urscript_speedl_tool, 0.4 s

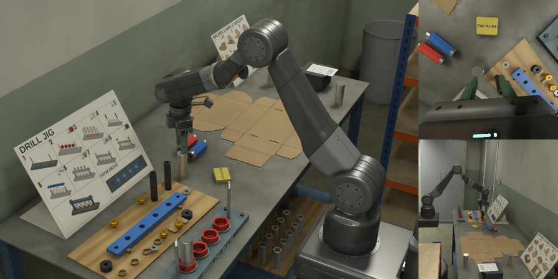R -88 1005 1584, 0 100 -1, 27 -1 -96, 48. Base. Camera 1147, 0 53 85, 100 0 0

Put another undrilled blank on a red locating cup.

speedl(in_tool([0.013, -0.062, 0.030, 0.00, 0.00, 0.00]), a=5)
rq_move(143)
set_base([0.000, 0.000, 0.000])
